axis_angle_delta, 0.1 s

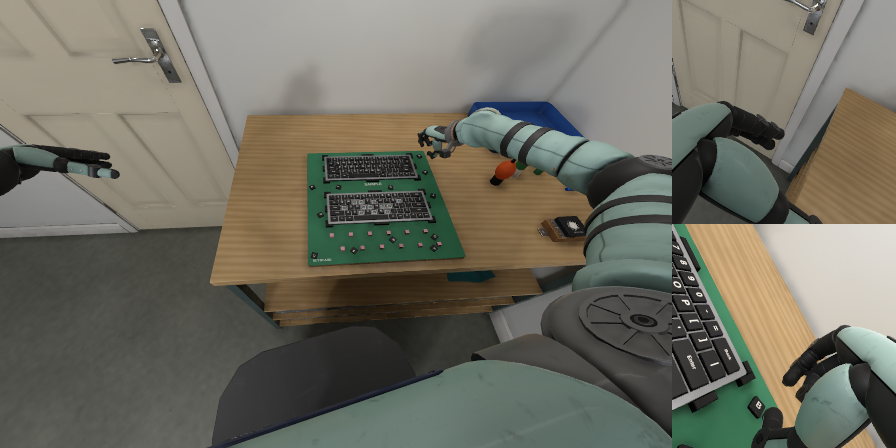R 619 -457 874, 16 -5 -99, 97 21 14, 13, tips 14 22 91, 14 58 92, 5 36 63. L 465 240 1102, 27 -78 -57, -79 -52 33, 81, tips 13 10 103, 18 -89 104, 3 -89 105. Camera 127 -21 1359, 51 -16 -84, -26 -97 3

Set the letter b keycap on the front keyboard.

right position: 2.0 -1.1 -2.8; rotation: 0.31 0.84 -0.45 9.1; gripper: 1.3; thumb: 0.0 0.0 0.0; index: 0.0 -0.1 0.0; middle: 0.0 0.0 0.0
left position: 0.0 0.0 0.0; rotation: -0.98 -0.03 0.22 0.1
